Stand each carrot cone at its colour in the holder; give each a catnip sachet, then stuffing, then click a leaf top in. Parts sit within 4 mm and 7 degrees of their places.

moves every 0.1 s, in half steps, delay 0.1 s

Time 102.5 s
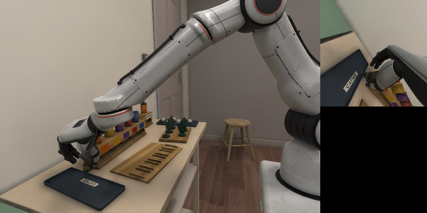C511 R428575396490587547406475525050t521531676i533602678m509602678r486558594l470556585e554468369

R506514502502498507500
R505518504503498505500
R502520504502498504500
R498516496
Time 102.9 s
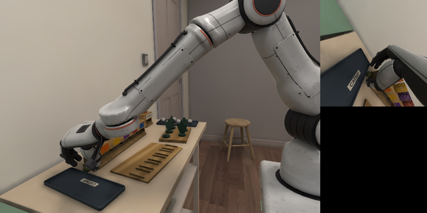C511 R428579396485586549407471523050t521531676i533602678m509602678r486558594l470556585e553468369

R494510488
R492502481
R491498480
R489498479
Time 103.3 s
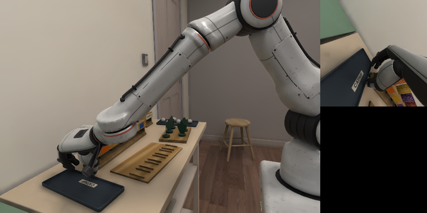C511 R426580393485586549407471523050t520531676i533602678m509602678r486558594l470556585e551470368

R491498480
R494490488t501500500
R500482500
R506476512497502498500
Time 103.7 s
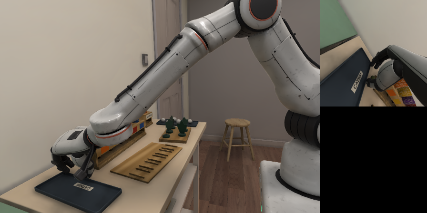C511 R424579390485586549407471523050t521531676i533602678m509602678r486558594l470556585e550470366

R509478520496504492500
R508482522496506489500
R506488518494506488500
R505492517496506486500
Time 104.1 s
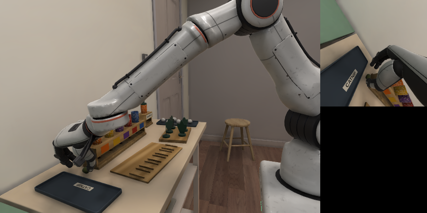C511 R426576394494588546406479527050t521531676i533602678m509602678r486558594l470556585e551469368

R504492518496506486500
R503494515494506488500
R504494511495506491500
R505496507
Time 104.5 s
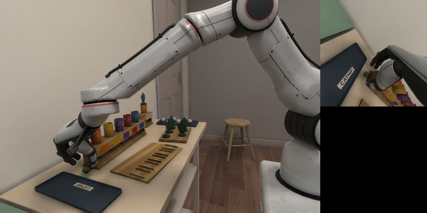C511 R427575397504590543406489532050t521531676i533602678m509602678r486558594l470556585e549471369

R503496502
hold
hold
R502514501t500505500i500495500m500494500
R502528501t500510500i500490500m500490500
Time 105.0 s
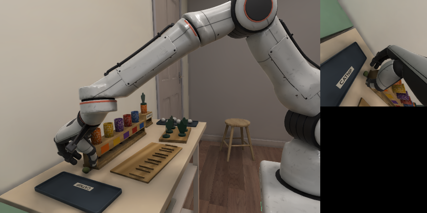C511 R427575397504590543406489532049t521531676i533602678m509602678r486558594l470556585e549471370

R503534505t500506499i500498499m499497499r500500499l500500499
R503526505t500499500i500499500m500499500r500499500l501500500
R503516505t500502500i500497500m500497500
Rt500502501i500497501r500500501
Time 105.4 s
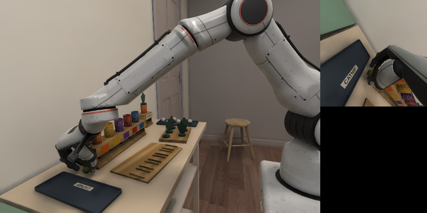C511 R427582398505590543406489532038t521537676i534596678m509596678r486557593l470556584e547473370

Ri500496500
Rt501504499m500498499
Rt501507498i500496499m500496499r500500496l500500496
Rt500501500i500499500m500499500
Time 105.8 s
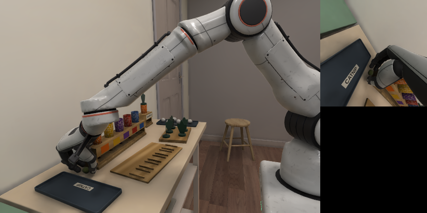C511 R427582398505590543406489532029t521541676i534592678m509591677r486557594l470556585e547473370

R503496500r500500496
Ri500500501m500500501r500500503l500500503
Rt500503500i500496500m500496500
Rt500505500i500495500m500496500
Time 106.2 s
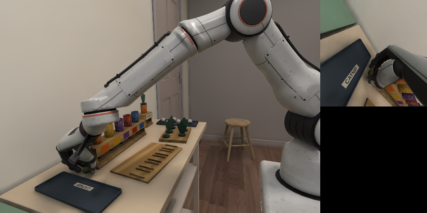C511 R427582398504590543406489532027t521541676i534591678m509590678r486557592l470556583e547473370

R502494501i500494500m500495500
R501476498499502502500t500504500i500495500m500496500
R501454493499506502500t500499500i500499500m500495500
R500422484496512502500i500501499m500495500
